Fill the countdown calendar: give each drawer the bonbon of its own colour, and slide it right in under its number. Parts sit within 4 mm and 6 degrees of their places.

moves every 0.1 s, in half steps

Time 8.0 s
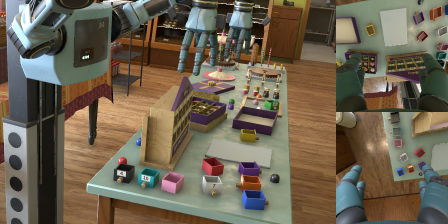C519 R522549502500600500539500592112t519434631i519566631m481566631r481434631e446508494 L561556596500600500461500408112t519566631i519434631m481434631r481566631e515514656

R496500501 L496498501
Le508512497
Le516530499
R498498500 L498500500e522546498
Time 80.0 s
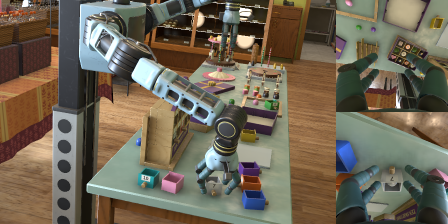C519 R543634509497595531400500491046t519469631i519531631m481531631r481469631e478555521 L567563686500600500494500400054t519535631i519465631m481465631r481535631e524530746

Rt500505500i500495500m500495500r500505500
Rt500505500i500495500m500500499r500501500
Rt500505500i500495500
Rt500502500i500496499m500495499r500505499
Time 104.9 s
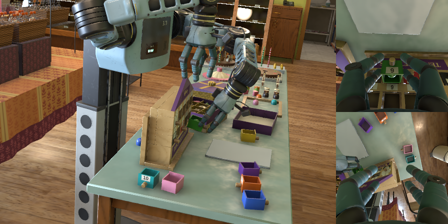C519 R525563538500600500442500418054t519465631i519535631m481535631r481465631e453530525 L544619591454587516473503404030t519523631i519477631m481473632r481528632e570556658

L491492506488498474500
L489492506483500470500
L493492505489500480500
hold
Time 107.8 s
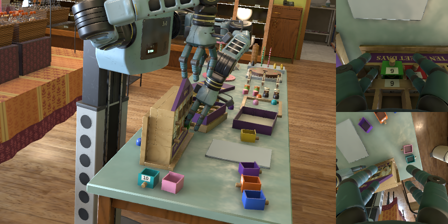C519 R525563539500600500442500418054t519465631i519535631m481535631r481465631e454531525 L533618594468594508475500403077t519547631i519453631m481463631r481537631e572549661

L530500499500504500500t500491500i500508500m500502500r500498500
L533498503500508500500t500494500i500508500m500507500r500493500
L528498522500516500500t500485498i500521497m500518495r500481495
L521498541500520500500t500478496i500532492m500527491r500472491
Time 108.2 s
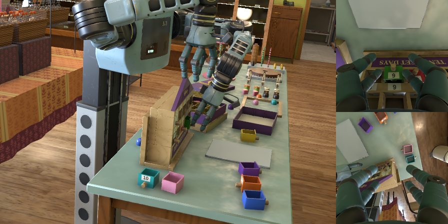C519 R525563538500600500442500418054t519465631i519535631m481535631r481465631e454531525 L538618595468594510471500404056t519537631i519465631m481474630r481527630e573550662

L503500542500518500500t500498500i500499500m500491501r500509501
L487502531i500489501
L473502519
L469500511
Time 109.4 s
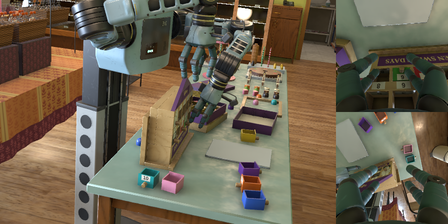C519 R525563538500600500442500418054t519465631i519535631m481535631r481465631e453531525 L538618598468594511467500406054t519535631i519465631m481465631r481535631e574550665

hold
L498498502500500498500
hold
hold
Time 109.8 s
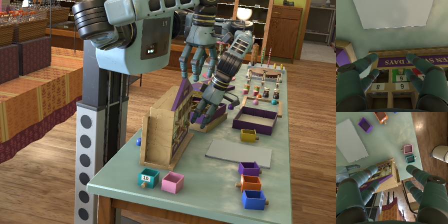C519 R525563539500600500442500418054t519465631i519535631m481535631r481465631e454531525 L538617598469594511467500406054t519535631i519465631m481465631r481535631e574549664

L515498504t500495500i500505500m500505500r500495500
L532494509
L549494539500502502500t500495500m500505500r500495500
L559494576500504502500t500495500i500505500m500505500r500495500
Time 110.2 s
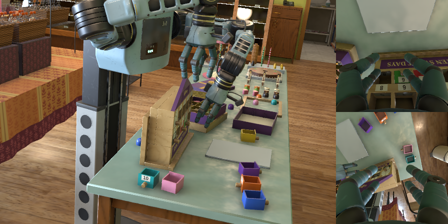C519 R525563538500600500442500418054t519465631i519535631m481535631r481465631e454531525 L543617599469594511467500406045t519530631i519469631m481469631r481531631e575549667

L565498611501506504500t500499500i500501500m500501500r500499500
L568498633503506504500t500494499i500509499m500510498r500490498e530490623
L570500645503508506500t500498500i500503500m500503500r500497500e521490630
L570500647505508505500t500494499i500508499m500509498r500491498e510492634
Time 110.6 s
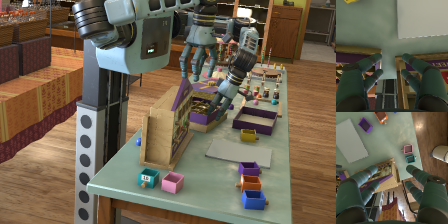C519 R525563539500600500442500418054t519465631i519535631m481535631r481465631e453530525 L555617620467594512463499407035t519526631i519475630m481475631r481525631e581548688

L568500647505510505500t500501501i500499501m500498501r500502501e497496632
L568500647505510505500m500498500e488498624
L568500647505512507500e478496617
L570500647505512507500t500501500i500498500m500498500r500502500
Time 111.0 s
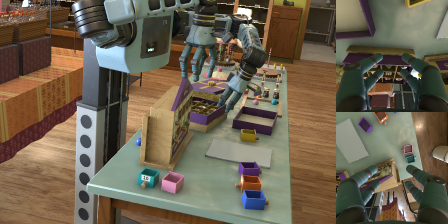C519 R525563539499600500442500418054t519465631i519535631m481535631r481465631e453530525 L567617646464592516458499409036t519526631i519474631m481474631r481526631e579547711

L570502647505510507500
L570502647505510505500
L570500647505512505500
L570500647507512505500
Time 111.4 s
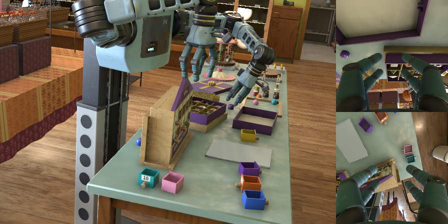C519 R525563539499600500442500418054t519465631i519535631m481535631r481465631e453530525 L580617671462590519453499412037t519526631i519473631m481474631r481527631e572547729

L568500647507512507500
L568500647507512507500
L570500647507512505500
L570500647507512505500
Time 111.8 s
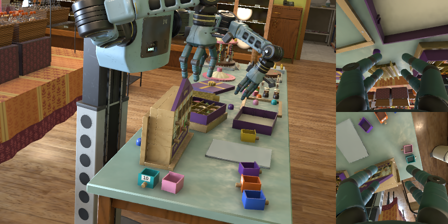C519 R526563539499600500442500418054t519465631i519535631m481535631r481465631e453530525 L592617696459588524447499415037t519526631i519473631m481474631r481527631e565548738

L568500647507510505500
L568500645505510503500
L568500645505510503500
L567502639505508503500
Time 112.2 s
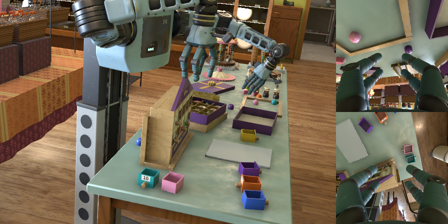C519 R526563539500600500442500418054t519465631i519535631m481535631r481465631e453530525 L605617722458586528443499418037t519526631i519473631m481474631r481527631e563549741

L559512624507508503500
L547520600e522504476
L529528566e522504476
L516526536504504497500
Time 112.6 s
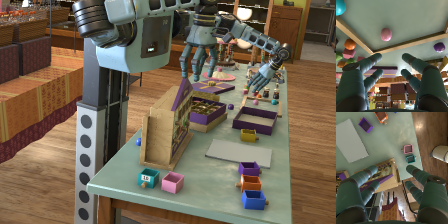C519 R526563539499600500442500418054t519465631i519535631m481535631r481465631e453530525 L614621740457585531440499420037t519526631i519473631m481474631r481527631e566550738

L507518515
hold
hold
hold
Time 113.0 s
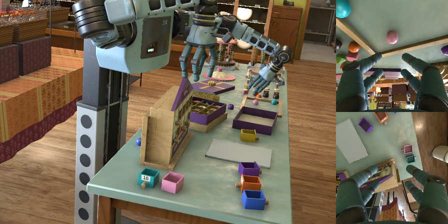C519 R526563539499600500442500418054t519465631i519535631m481535631r481465631e453530525 L615623742458585532439500421037t519526631i519473631m481474631r481527631e567550737

L498498500
hold
L498498498
L497498496
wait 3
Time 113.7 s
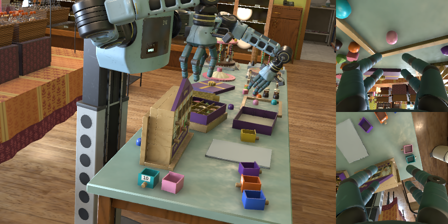C519 R526563539499600500442500418054t519465631i519535631m481535631r481465631e453530525 L615623742458585532439500421037t519526631i519473631m481474631r481527631e567550737

L498516500
L498532500
L498548500498500500500
L498552500
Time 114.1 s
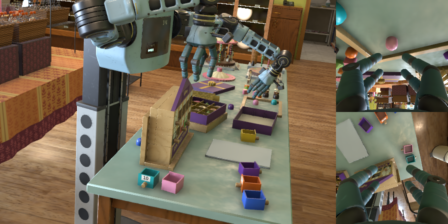C519 R526563539499600500442500418054t519465631i519535631m481535631r481465631e453530525 L615629742458585532439500420037t519526631i519473631m481474631r481527631e568552735

L498542500
L498528500500500500500t500494500i500506500m500505500r500494500
L496514501t500497500i500502500m500502500r500498500
Lt500495499i500507499m500507499r500493499
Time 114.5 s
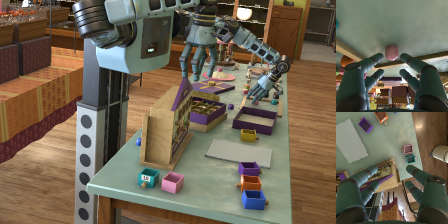C519 R526563539499600500442500418054t519465631i519535631m481535631r481465631e453530525 L615634742457585532439499420031t519523631i519476631m481476631r481524631e569554732

Lt500495500i500505500m500504500r500495500
L498498498m500504500
Lt500496500i500504500m500504500r500496500
Lt500499500i500499500r500496500
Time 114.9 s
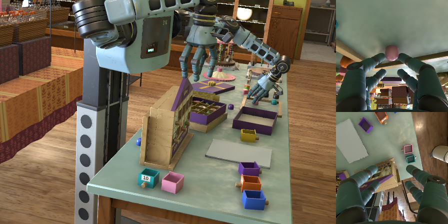C519 R526563539499600500442500418054t519465631i519535631m481535631r481465631e453530525 L615634742458585532439499421023t519519631i519480631m481481631r481519631e569554732

Lt500501500m500504500r500496500
Lt500498500i500503500m500501500r500499500
Lt500496499i500507499m500503499r500497499
hold
Lt500496499m500503499r500497499
hold
Lt500496499
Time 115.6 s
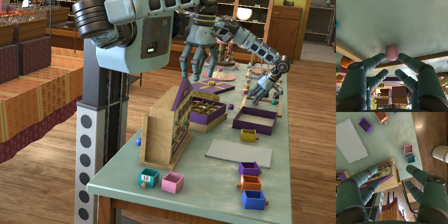C519 R526563539499600500442500418054t519465631i519535631m481535631r481465631e453530525 L615634742458585532439499421021t519518631i519481631m481486630r481514630e569554732

L498496500i500506498
L498486500
L498472498
L495448493500496498500
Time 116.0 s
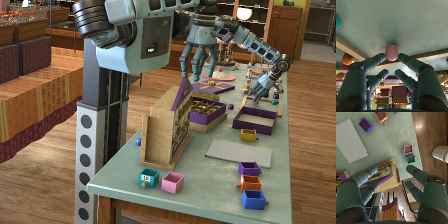C519 R526563539499600500442500418054t519465631i519535631m481535631r481465631e453530525 L615632742458585532439500421021t519518631i519481631m481486630r481513630e569554733

L493428481499488496500
L483424446497476494500
L475432407495466493500
L467450372494456491500t500496499m500501500r500499500
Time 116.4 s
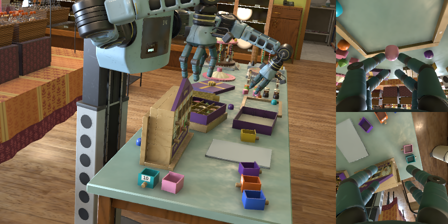C519 R526563539499600500442500418054t519465631i519535631m481535631r481465631e453530525 L612620731457587524452500413021t519518631i519481631m481486630r481513630e566549738

L464468354494448489500t500495499i500507498m500502500
L463484348494442487500r500498499
L461492346494436487500
Re502502500 L459496347496432488500t500495498e507492493
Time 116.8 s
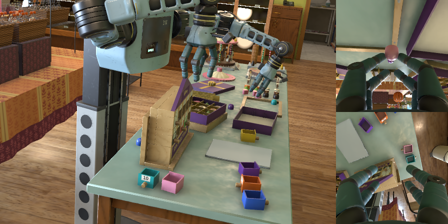C519 R526563539499600500442500418054t519465631i519535631m481535631r481465631e453530525 L606617704460591507484501401020t519517631i519481631m481488629r481512629e565549739

L459498347496430488500
L461498346498428490500
L461498346499426492500
L461498346499426494500
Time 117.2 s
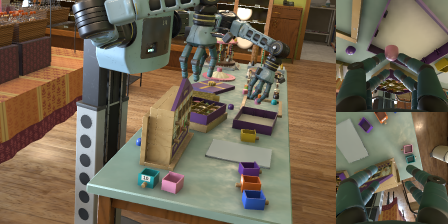C519 R526563539499600500442500418054t519465631i519535631m481535631r481465631e454530525 L600617677466594492527501404020t519517631i519481631m481488629r481511629e567547737

L459498349498424498500
Re500500500 L459498349496424501500e529494457
L459500349494424503500
L459498349493426505500
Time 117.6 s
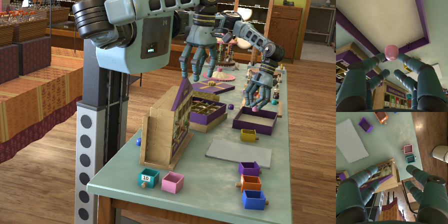C519 R526563539499600500442500418054t519465631i519535631m481535631r481465631e453530525 L594617651474594477566500425020t519517631i519481631m481488629r481511629e571547730

L459498349491426506500
L461498348489428508500
L461500346487430506500e531494418
L459500345485432507500
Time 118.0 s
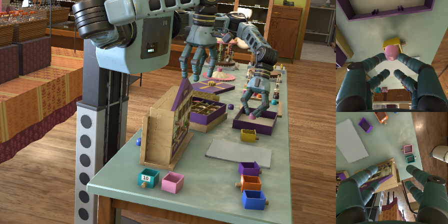C519 R526563539499600500442500418054t519465631i519535631m481535631r481465631e453530525 L588617624483591463591500459020t519517631i519481631m481488629r481511629e577546718

L459500345483436505500
L457498345482440503500
L457498349482446503500
L461498362484456503500
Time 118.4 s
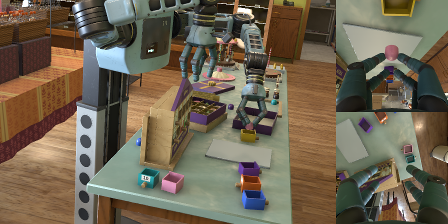C519 R525563539499600500442500418054t519465631i519535631m481535631r481465631e453530525 L582617597497587452600500493020t519517631i519481631m481488629r481511629e581545699

L467500382486464500500
L476504417490476500500e493498422
L483508448494484499500e494500448
L492506475
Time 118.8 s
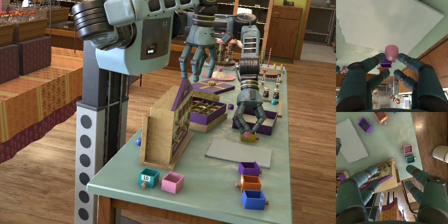C519 R525563538500600500442500418054t519465631i519535631m481535631r481465631e454531525 L578618582504585448600500507020t519517631i519481631m481488629r481511629e580545684

L494504491
hold
hold
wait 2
Lt500496499i500508497
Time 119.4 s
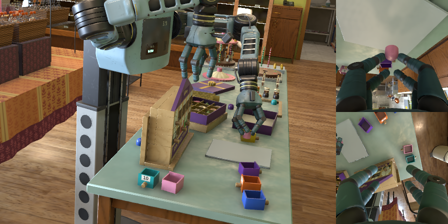C519 R525563539500600500442500418054t519465631i519535631m481535631r481465631e453531525 L578618581504585447600500508020t519517631i519481631m481488629r481511629e580545683

L501500506
hold
hold
hold
hold
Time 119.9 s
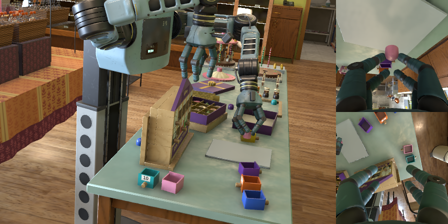C519 R525563539500600500442500418054t519465631i519535631m481535631r481465631e453531525 L578618582504585447600500508020t519517631i519481631m481488629r481511629e580545683

B500499497
B501495487
B502490472
B502485458
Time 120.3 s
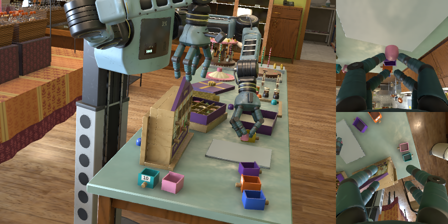C519 R518563534499600500438499422054t519465631i519535631m481535631r481465631e448531524 L573618574501585447600500502020t519517631i519481631m481488629r481511629e581545676

B502480446
B503477437
B503475431
B503474428
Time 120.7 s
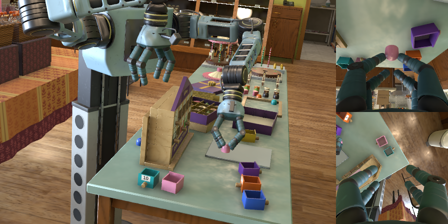C519 R489563516500600500424500436054t519465631i519535631m481535631r481465631e420531521 L551618544491585448599500483020t519517631i519481631m481488629r481511629e579545647

B503473429
B503475432
B503477438
B502481446
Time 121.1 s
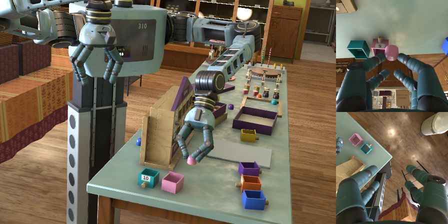C519 R457564504500600501412500452054t519465631i519535631m481535631r481465631e390531524 L523618520481585451593500464020t519517631i519481631m481488629r481511629e571545614

B502485458
B502490472
B501495486
hold
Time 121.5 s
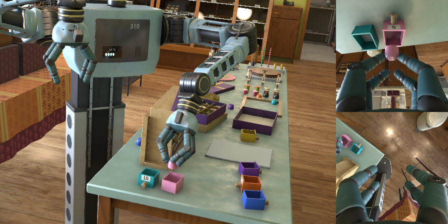C519 R445563502500600501409500459054t519465631i519535631m481535631r481465631e377530527 L512618513477585452590500457020t519517631i519481631m481488629r481511629e565545600

hold
hold
hold
hold
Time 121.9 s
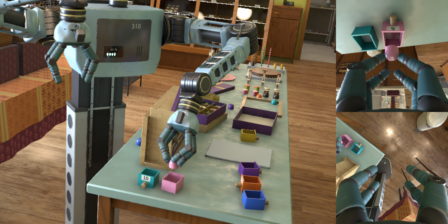C519 R446563503500600500409500458054t519465631i519535631m481535631r481465631e377531527 L513618514477585452590500457020t519517631i519481631m481488629r481511629e565545600

hold
hold
hold
L502510500
L502524498
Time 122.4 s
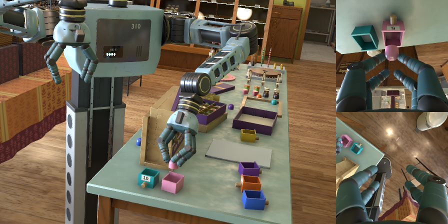C519 R445563503500600500409500458054t519465631i519535631m481535631r481465631e377531527 L513619513477585452590500457020t519517631i519481631m481488629r481511629e565546600

L502538498
L500542500
L502534500
L500526502t500497499i500506498
